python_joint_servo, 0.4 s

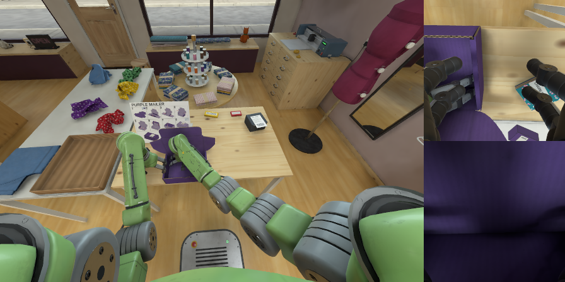R joints -37 31 8 55 142 103 94, 545 120 10, 17 0 -98, -1 100 0, 126, tips 18 -96 131, 18 96 133, -18 96 133, -18 -96 133. L joints 10 -32 75 71 54 -138 -47, 450 261 130, 11 0 -99, 0 100 0, 71, tips 18 43 146, 18 -44 146, -18 -44 146, -18 43 147. Torso joints 743. Base. Camera 108 -4 782, 61 -4 -79, -7 -100 0
right.servo_j([-0.646, 0.536, 0.136, 0.960, 2.478, 1.795, 1.648])
right.gripper.move(0.126)
right.move_thumb(0.018, -0.096, 0.131)
right.move_index(0.018, 0.096, 0.133)
right.move_middle(-0.018, 0.096, 0.133)
right.move_ring(-0.018, -0.096, 0.133)
left.servo_j([0.182, -0.551, 1.306, 1.239, 0.942, -2.416, -0.828])
left.gripper.move(0.071)
left.move_thumb(0.018, 0.043, 0.146)
left.move_index(0.018, -0.044, 0.146)
left.move_middle(-0.018, -0.044, 0.146)
left.move_ring(-0.018, 0.043, 0.147)
torso.move(0.743)
base.move(0.000, 0.000, 0.000)

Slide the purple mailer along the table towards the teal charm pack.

right.servo_j([-0.610, 0.669, 0.073, 0.823, 2.524, 1.700, 1.669])
right.move_middle(-0.018, 0.097, 0.133)
left.servo_j([0.182, -0.553, 1.307, 1.240, 0.943, -2.417, -0.827])
left.move_index(0.018, -0.043, 0.146)
left.move_middle(-0.018, -0.043, 0.146)
left.move_ring(-0.018, 0.043, 0.146)
